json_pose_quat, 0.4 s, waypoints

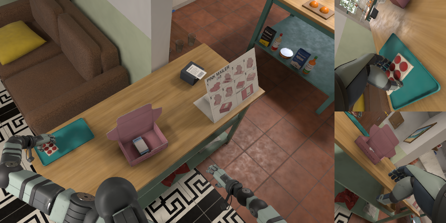R 453 -175 982, 20 28 -94, 53 77 35, 61, tips 12 2 104, 18 76 105, 3 76 105, -10 76 102. L 319 669 888, 1 10 -99, -93 37 3, 54, tips 13 -9 104, 17 -76 105, 3 -75 105, -10 -74 102. Base. Camera -6 -75 2120, 53 17 -83, 37 -93 5
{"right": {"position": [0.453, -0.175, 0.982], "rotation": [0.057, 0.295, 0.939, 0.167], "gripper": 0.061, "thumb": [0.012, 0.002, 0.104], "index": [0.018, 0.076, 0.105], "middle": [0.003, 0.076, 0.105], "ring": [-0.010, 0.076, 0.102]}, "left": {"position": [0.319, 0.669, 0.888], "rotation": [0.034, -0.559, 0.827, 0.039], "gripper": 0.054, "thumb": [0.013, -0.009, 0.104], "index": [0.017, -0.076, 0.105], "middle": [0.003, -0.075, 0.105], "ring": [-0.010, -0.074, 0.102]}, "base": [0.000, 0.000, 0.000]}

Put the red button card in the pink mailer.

{"right": {"position": [0.454, -0.175, 0.982], "rotation": [0.057, 0.295, 0.939, 0.168], "gripper": 0.062, "thumb": [0.013, 0.002, 0.104], "ring": [-0.010, 0.077, 0.102]}, "left": {"position": [0.339, 0.532, 0.921], "rotation": [0.037, -0.526, 0.849, 0.036], "gripper": 0.039, "thumb": [0.012, -0.019, 0.104], "index": [0.017, -0.073, 0.106], "middle": [0.003, -0.066, 0.104], "ring": [-0.010, -0.073, 0.102]}}
